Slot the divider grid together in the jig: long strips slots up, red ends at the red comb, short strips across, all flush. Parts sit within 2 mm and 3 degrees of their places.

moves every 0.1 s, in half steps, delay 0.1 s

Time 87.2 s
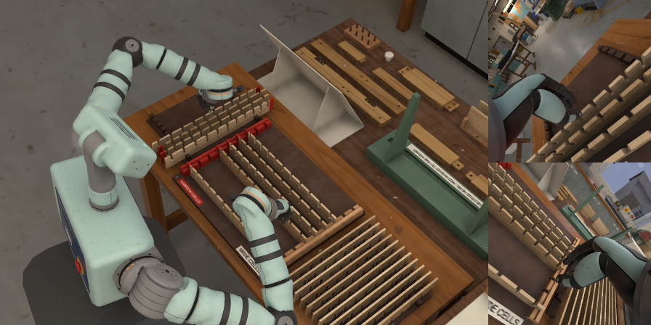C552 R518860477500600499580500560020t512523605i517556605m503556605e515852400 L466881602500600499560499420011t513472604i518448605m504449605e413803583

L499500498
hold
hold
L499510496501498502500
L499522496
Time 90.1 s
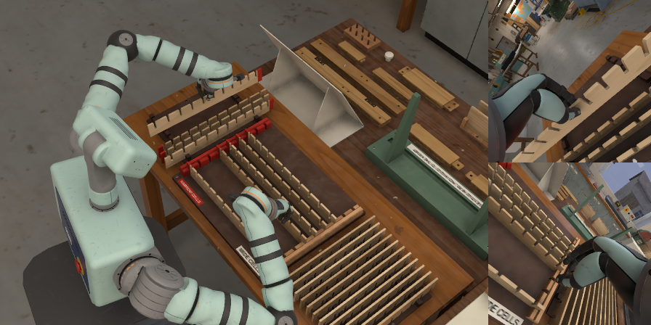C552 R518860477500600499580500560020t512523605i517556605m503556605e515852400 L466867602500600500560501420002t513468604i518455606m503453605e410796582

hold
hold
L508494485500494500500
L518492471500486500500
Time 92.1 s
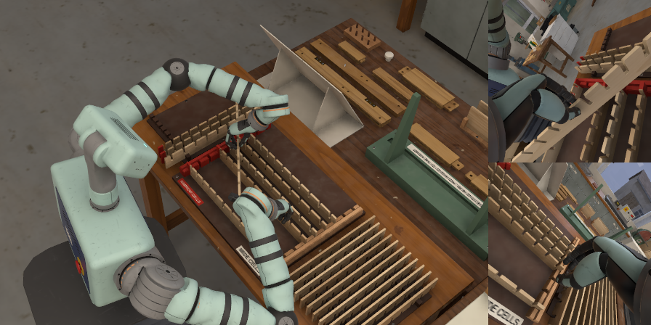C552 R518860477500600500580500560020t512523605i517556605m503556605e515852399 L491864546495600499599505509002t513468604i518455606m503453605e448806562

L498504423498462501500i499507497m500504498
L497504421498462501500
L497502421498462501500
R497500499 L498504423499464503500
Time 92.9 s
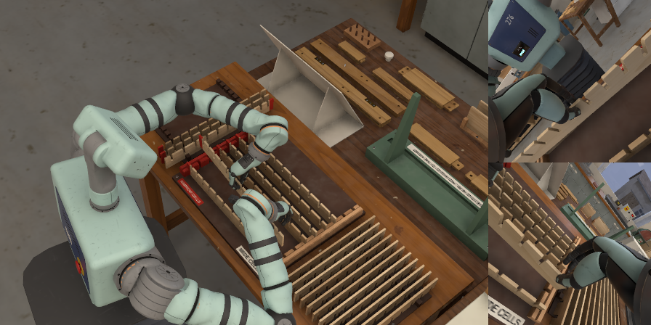C552 R518862477500600500580500560020t512523605i517556605m503556605e514855399 L492867515493600495582508557002t513468604i518455605m503454605e451829560

R496528501 L498534494
R498518501 L497524499
R497508499 L496512499
hold
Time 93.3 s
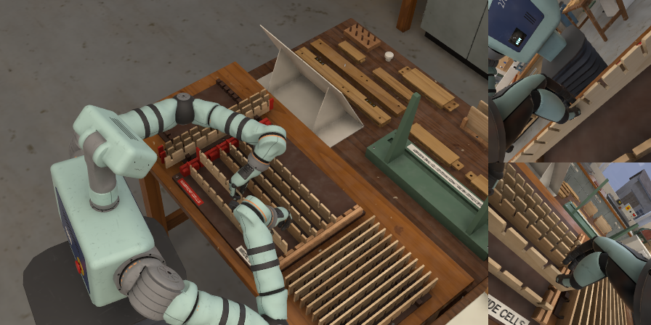C552 R518869477500600500580500560020t512523605i517556605m503556605e511860398 L492876511494600495578508562002t513468604i518455605m503454605e451836558

L498496501500498500500
hold
hold
R496504501 L498500501
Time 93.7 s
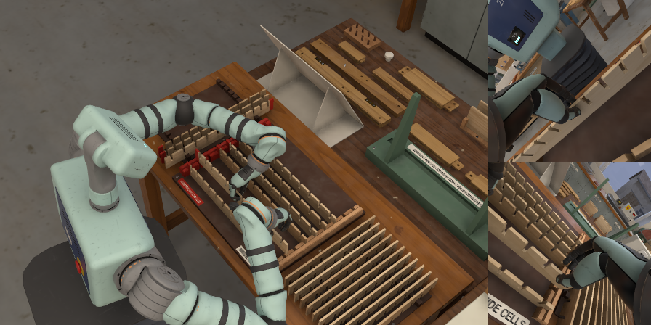C552 R518870476500600500580500560020t512523605i517556605m503556605e510861398 L492876511494600495578508562002t513468604i518455605m503454605e450836559

R497514503e489522504 L496502501
R496526501 L496500501497502499500
R496532499t500505500i500498500m500497500 L496500501
R497522499501500497500t500507500i500495500m500495500 L498498501500500500500
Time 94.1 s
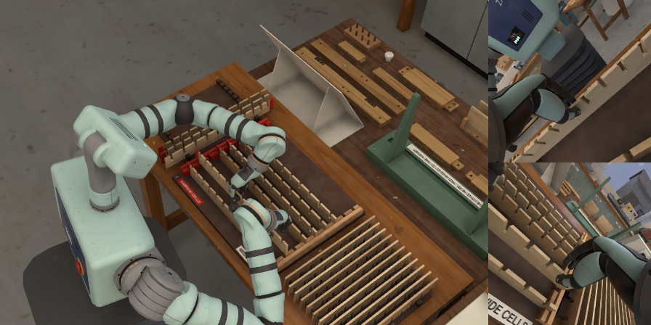C552 R518872477500600500580500560020t512523605i517556605m503556605e508864398 L492877511494600494578508562002t513468604i518455605m503454605e450837559

R498510501t500507500m500495500
R498502501500500500500t500506500i500495500m500495500
Rt500506500i500495500m500495500
Rt500506500i500495500m500495500
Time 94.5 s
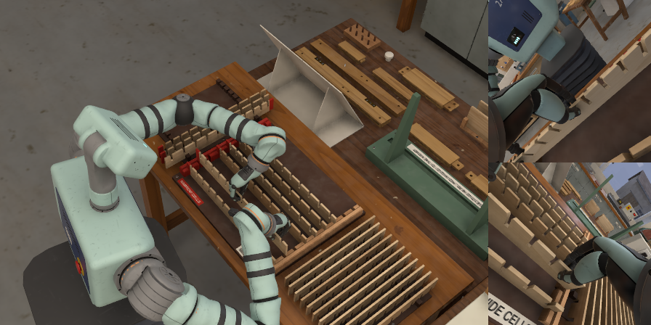C552 R518877477500600500580500560008t513530605i517551605m503550605e506867397 L492877511494600494578508562002t513468604i518455605m503454605e450837559

Rt500503500i500495500m500499500
Rt500505498i500498499m500498499
Rt501509496i500497498m500497498
Rt501513495i500494497m500495498
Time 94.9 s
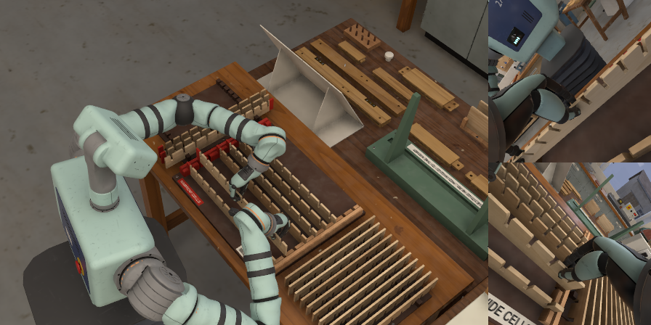C552 R518877477500600500580500560003t512532606i517548606m503548606e506867397 L492877511494600494578508562002t513469604i518455605m503454605e450837559

Rt501514495i500493497
Rt501513496
Rm501495498
hold
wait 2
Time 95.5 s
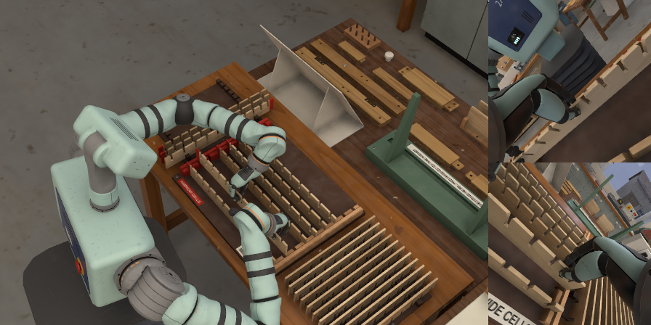C552 R518877477500600500580500560002t512534605i518547605m503548606e506867397 L492877511494600494578508562002t513469604i518455605m503454605e450837559

hold
L496498501
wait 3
R497498497 L496498499
R495500497 L495500497
R495500497501500497500 L497500497501502497500
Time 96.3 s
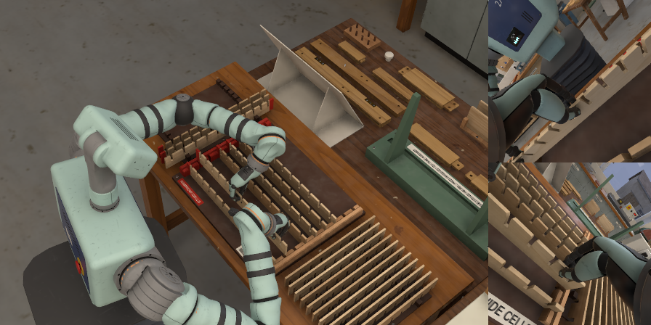C552 R517877477500600500580500560002t513534605i518548605m504548606e506867396 L491878512494600494578508562002t513469604i518455605m503454605e450837559

R497502497 L497500499
R497504499 L497504499
R497508499500502500500 L497508499
R497512499 L498512501
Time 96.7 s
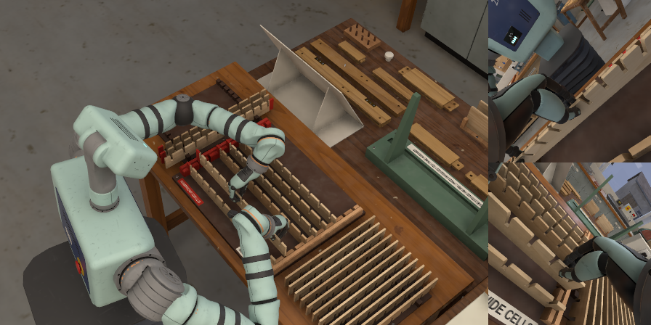C552 R517878477501600501580498560002t513534605i518548605m504548606e505868396 L491879511495600494579507561002t513469604i518455605m503454605e450837559

R497514499 L498514501
R498516501 L496516499
R497520499 L496520499
R497522499 L498522501
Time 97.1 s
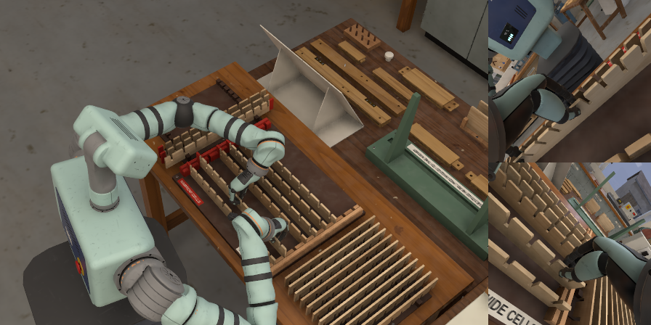C552 R517882477501600501580499559002t513534605i518548605m504548606e504870395 L491882511495600494579507561002t513469604i518455605m503454605e450839558

R498520501 L498520501
R497510499t502512496m500494497 L497510499
hold
R497498499
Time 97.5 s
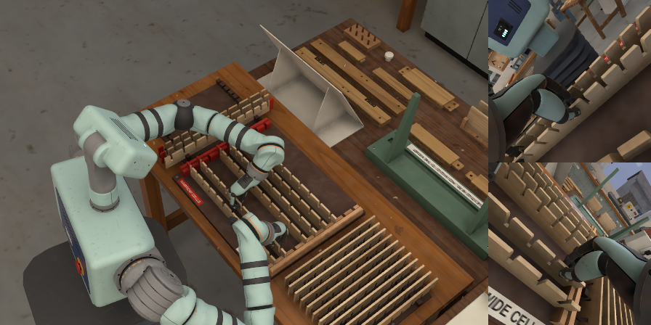C552 R517886477501600501580499559001t513534605i518548605m504548606e502872393 L491887511495600494579507561002t513469604i518455605m503454605e450841558

L498498501
Rt501509497i499495499m500495498 Lt500494498i499505498
R498500501t500503499i500498499m500498499 L498500501t500498499i500502499m500501499
Rt500499500i500501500m500501500 Lt500501500i500499500m500499500
